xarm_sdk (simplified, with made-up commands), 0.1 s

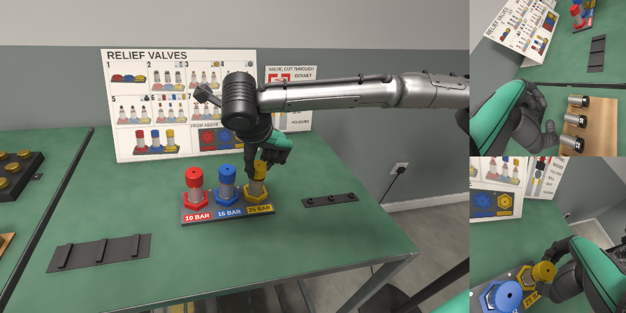R 473 -239 101, 0 1 -100, 43 -90 -1, 33, tips 16 22 124, 24 71 125, 6 70 125, -10 43 56, -22 42 51. L 522 361 152, 0 0 -100, -51 86 0, 13, tips 17 -27 107, 17 -67 108, 6 -43 74, -10 -41 66, -22 -40 59. Base. Head -22 31. Camera 150 -33 434, 71 -32 -63, -37 -93 6
right.set_servo_cartesian([473.0, -239.2, 100.8, -179.4, 0.0, 25.3])
right.set_gripper_position(289)
right.move_thumb(15.8, 22.4, 124.3)
right.move_index(24.3, 70.6, 125.0)
right.move_middle(6.4, 69.6, 125.2)
right.move_ring(-9.9, 42.6, 56.1)
right.move_little(-22.0, 42.0, 50.9)
left.set_servo_cartesian([521.7, 360.6, 152.0, -180.0, -0.2, -149.5])
left.set_gripper_position(116)
left.move_thumb(17.2, -27.0, 106.6)
left.move_index(17.2, -67.0, 107.9)
left.move_middle(6.3, -43.4, 73.8)
left.move_ring(-9.6, -40.7, 65.7)
left.move_little(-21.7, -39.6, 59.2)
base.move(0.0, 0.0, 0.0)
head.move(-21.8, 30.9)

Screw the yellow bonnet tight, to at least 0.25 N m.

right.set_servo_cartesian([471.9, -239.7, 101.4, -179.4, 0.0, 35.8])
right.set_gripper_position(309)
right.move_thumb(15.8, 21.4, 124.3)
right.move_index(24.3, 72.6, 125.0)
right.move_middle(6.4, 71.6, 125.2)
right.move_ring(-10.0, 41.5, 56.0)
right.move_little(-21.6, 42.0, 50.8)
left.set_servo_cartesian([521.3, 360.7, 152.2, -180.0, -0.2, -149.5])
left.move_index(17.0, -66.8, 107.9)
left.move_middle(6.3, -43.6, 73.2)
left.move_ring(-9.6, -40.7, 65.2)
left.move_little(-21.5, -39.6, 59.3)
base.move(0.0, 0.1, 0.0)
head.move(-21.7, 30.9)
